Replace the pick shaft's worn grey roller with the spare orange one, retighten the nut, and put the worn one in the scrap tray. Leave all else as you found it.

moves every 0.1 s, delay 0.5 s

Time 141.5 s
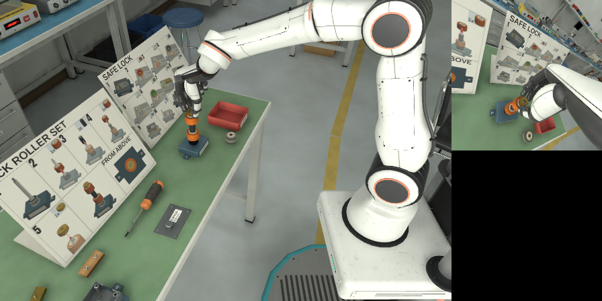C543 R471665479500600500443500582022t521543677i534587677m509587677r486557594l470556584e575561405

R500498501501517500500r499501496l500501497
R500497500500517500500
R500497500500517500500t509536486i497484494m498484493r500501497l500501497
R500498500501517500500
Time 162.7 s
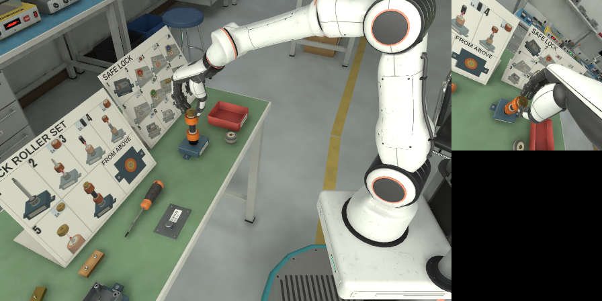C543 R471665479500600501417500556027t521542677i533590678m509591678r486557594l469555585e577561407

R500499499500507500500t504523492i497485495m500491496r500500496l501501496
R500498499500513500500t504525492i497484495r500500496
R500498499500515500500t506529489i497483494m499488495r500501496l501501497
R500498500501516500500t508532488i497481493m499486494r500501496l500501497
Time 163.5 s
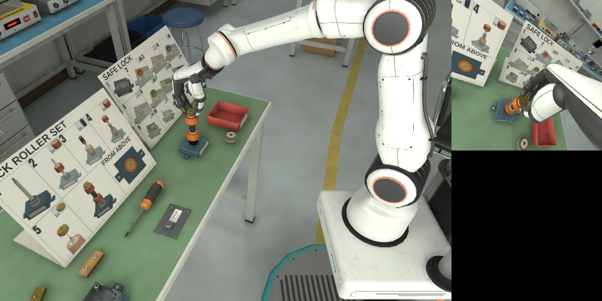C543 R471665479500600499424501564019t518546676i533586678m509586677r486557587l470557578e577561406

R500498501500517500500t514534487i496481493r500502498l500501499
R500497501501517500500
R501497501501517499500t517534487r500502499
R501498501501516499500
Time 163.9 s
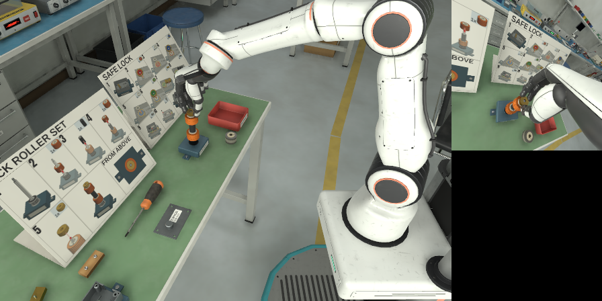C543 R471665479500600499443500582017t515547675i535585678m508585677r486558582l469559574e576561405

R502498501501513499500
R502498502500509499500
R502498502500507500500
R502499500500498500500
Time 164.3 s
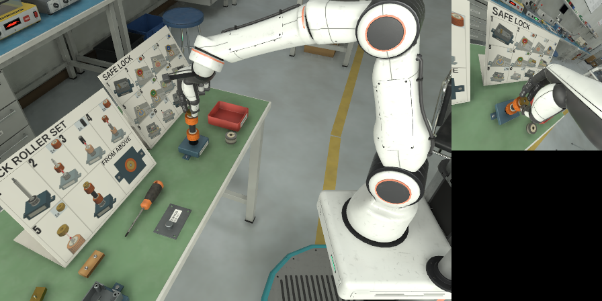C543 R471665479499600499465500594016t517547675i535583677m508586677r486560580l469560572e573562404

Rt516534486
hold
hold
hold
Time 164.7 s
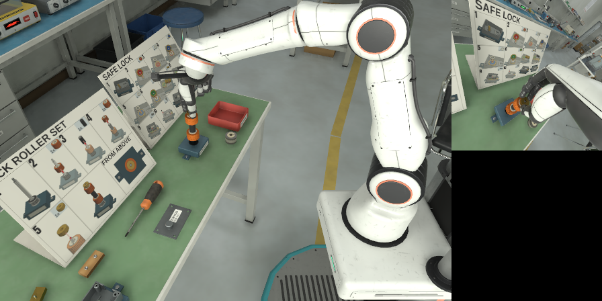C543 R470665479500600500479500598016t517547675i535582677m508587677r486561580l469560572e569563405

R502498500t509519494i497491496m500490496
R502496500501501501500t501502500i500499500m500499500
R502489501t500499500i500501500m500501500
R503479502500498500500t500499500i500501500
R507473507500492500500t500498500i500502500m500502500
R513475514500486500500t502496500i499506500m500504500r500498506l500500503
R520483519500483500500t503491501i499511500m500509500r500498505l501497507
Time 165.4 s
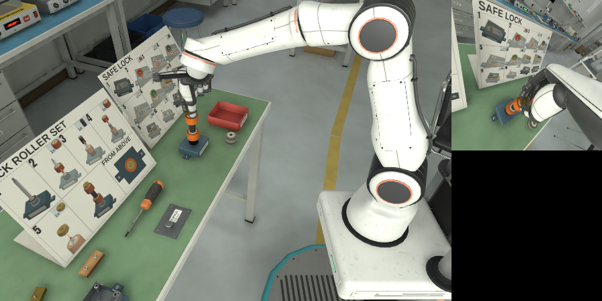C543 R471665478500600500476500597016t517547675i535583677m508587677r486561580l469560572e569563405

R526491521500482500500t503487501i499515500m500514500r500496506l502495506
R529500518500483500500t502485501i499515501m500515501r500498507l501498506
R531507513500483500500m500508500r500499506
R530514508500483501500r500501505l500500504
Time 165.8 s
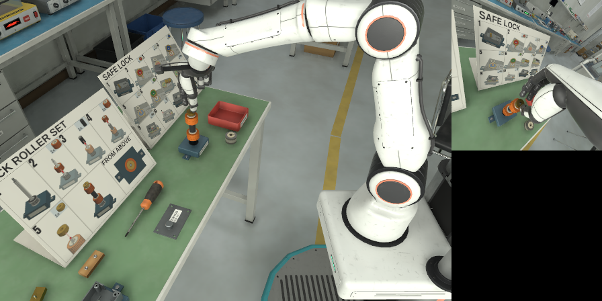C543 R471659479500600500473500596019t517546675i536584678m508588677r486561580l469560572e573561404

R529518504500484501500r500500503
R525521500500485500500
R522522498500485500500l500500501
R518522497500485500500
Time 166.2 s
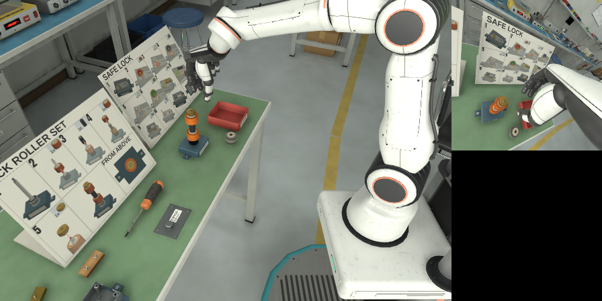C543 R481654488500600500447500585049t521532676i534601678m508603678r486557588l470556580e582559403

R517525496499485500500
R515527495499485500500
R513529495500485500500
R511531495500484500500
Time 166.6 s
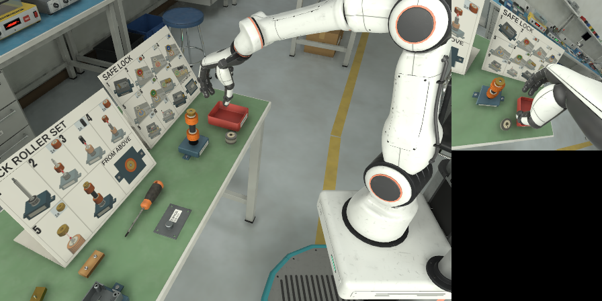C543 R493661491500600501427499569057t521527677i534605678m508606677r486557593l470556584e587558403

R508532495499483500500
R506532496499484500500
R503527498500487501500
R502519499500490501500
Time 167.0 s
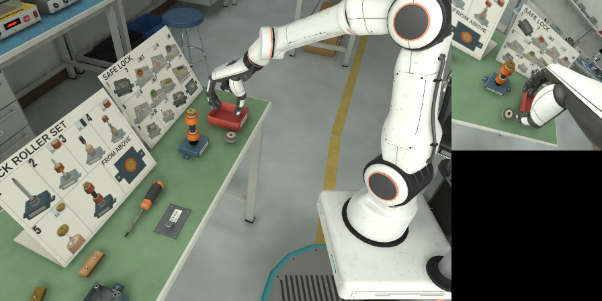C543 R500672490500600501414500550058t521527677i534605678m508606677r486557593l469556584e587558406

R501509499500495500500
hold
hold
hold
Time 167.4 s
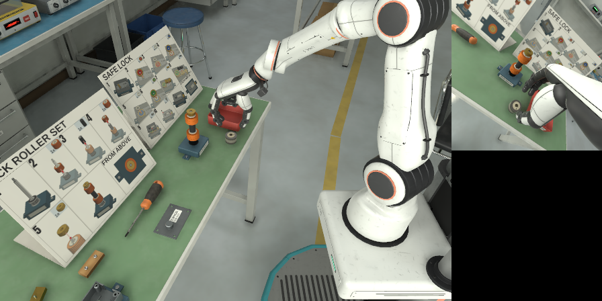C543 R504684488500600500405500531058t521527677i534605678m508606677r486557593l469556584e583561414

hold
hold
R500500499
hold
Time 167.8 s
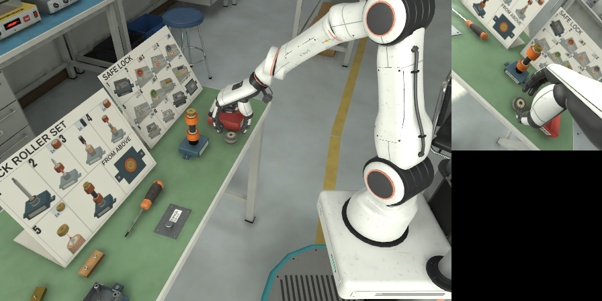C543 R504691488500600500402500519058t521527677i534605678m508606677r486557593l469556584e581563418

hold
R500500499
R500507500
R500515500t500503500i500496499m501498500
R500518500t500509500i500490499m501493500
R500516499t500512500i500487500m500489501
R500509499t500511500i500489500m500489500
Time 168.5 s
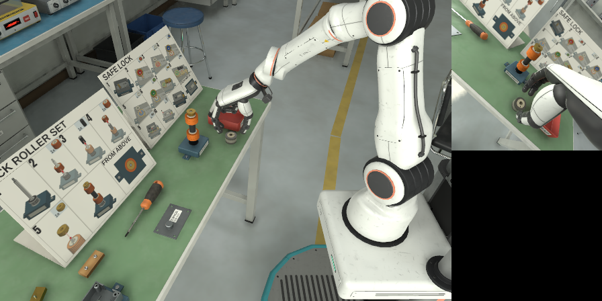C543 R504691488500600500402500519058t521527677i534605678m508606677r486557593l469556584e581563418

R500503499t500508500i500496500m500495500
Rt500501499m500499499
Rt501507498i499496499m500497499r500501498l501500498
Rt501512497i499493498m499494498r500500496l501501496
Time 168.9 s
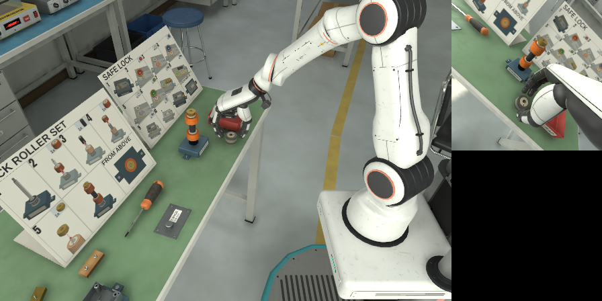C543 R504697488500600500402500519050t521530677i534601678m509603677r486557593l469556584e579565421

Rt501514497i499492498m499493498r500500496
R501498500t501515497i499492498m500493498r500500496l501501496
R501490501500498500500r500500496l501501497
R500479505500496500500r500501496l501501497
R500470517500492500500r500501496l500501497
R501467530500488500500
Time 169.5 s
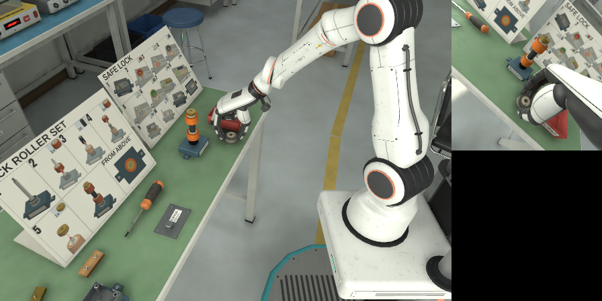C543 R504699488500600500402500519036t521537676i534593678m509595678r486557592l470556583e578565423

R502471542499486500500r499501496l500501497
R502478547499486499500
R501488548499486499500r499501497l500501497
R501497545500488500500
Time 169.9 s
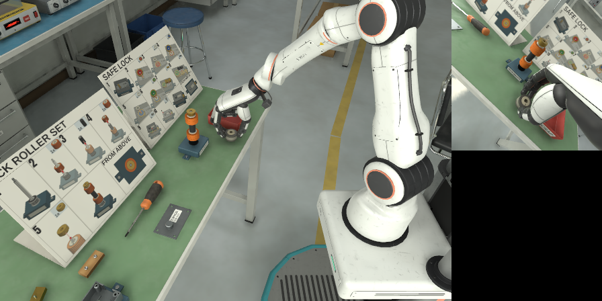C543 R504695489500600501401500516034t521538677i534592678m509595678r486557586l470557578e580565422

R501508530500491500500r500502499l500500499
R501513515500494500500
R500509504501497500500
Rr499502499
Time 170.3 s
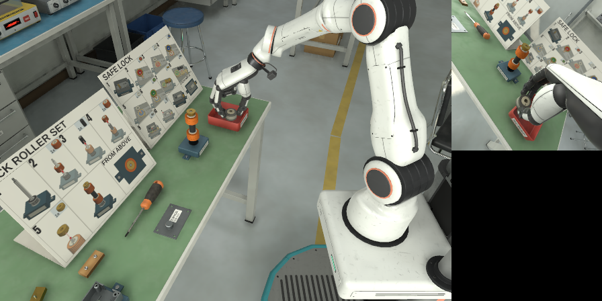C543 R504684503499600500400499499034t521538677i534592678m509595678r486558582l470559575e578569431

hold
hold
R501508499
R501517499
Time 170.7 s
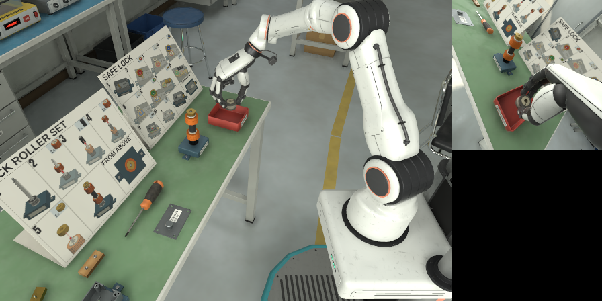C543 R503684519500600499402500482034t521538677i534592678m509595678r486560580l469559573e574580445

R501523499
R500523499
R500519499
R500512499t502511498i499494499m500495499
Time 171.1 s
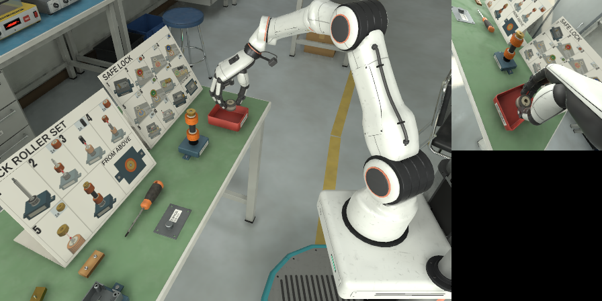C543 R503686519500600500402500481034t521538677i534592678m509595678r485561579l469559572e574580445

R501504500t501504499i500498499m500498499
Rt500499500i500501500m500501500
R501499499t500499500i500501500
Rt500498500i500502500m500502500
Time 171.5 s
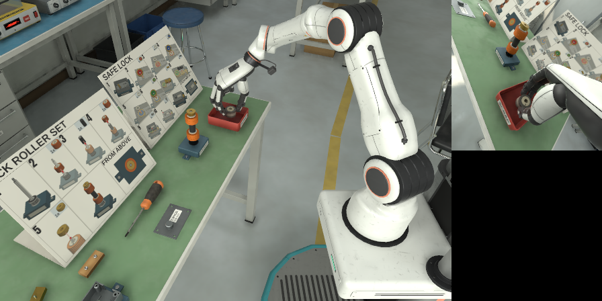C543 R503695520500600500402500481034t521538677i534592678m509595678r485561579l469559572e573583448

R500499499t500498500i500502500m500502500
Rt500495500i500507500m500506500r500499502l500499502
Ri499507500r500500505l500500504
Rr500499506l500499505
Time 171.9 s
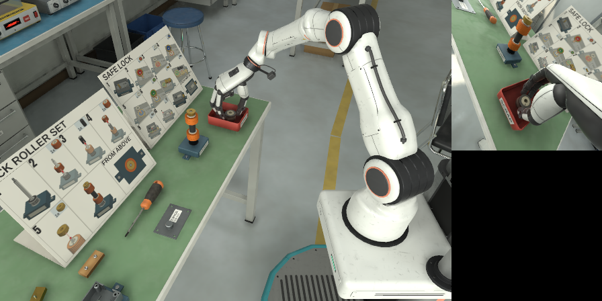C543 R503698520500600500402500481036t521537677i535593678m509595678r485561579l469559572e573584449

Rr501495506l502497508
R501496499r501496506
R501486499r500499506
R501473499r500501505l500500503
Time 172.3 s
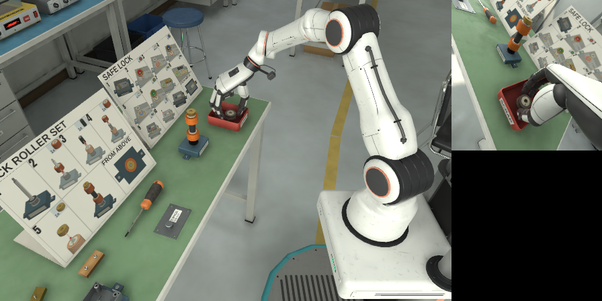C543 R503698520500600500402500481043t521534677i535597678m509599678r485561580l469559573e573584449

R503459498r500500503l500500502
R509452495499500500500t500496500i500504500m500503500r500500502
R519451491t500491500i500509500m500509500
R529456487t500486500i500514500m500514500
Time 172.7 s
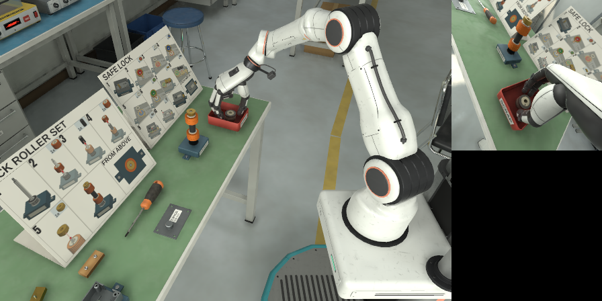C543 R504697519500600500402500481050t521531677i534602678m509602678r486556589l470556582e573584448

R536464483t500484500i500516500m500516500
R537473483t500484500i500516500m500515500
R529482486i500510500
R519489491
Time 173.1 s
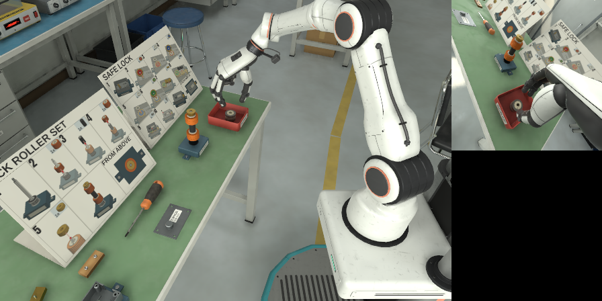C543 R505682519500600501402500481052t521530677i534603678m509603678r486557593l470556584e576578443

R509496495
R503499498
hold
hold
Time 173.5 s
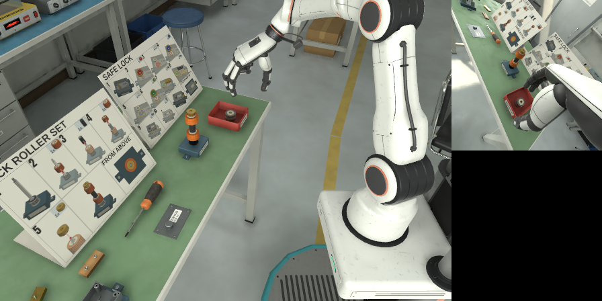C543 R519666513499600501402499481090t521511677i534623678m509622678r486557594l470556584e584568432

hold
hold
hold
hold
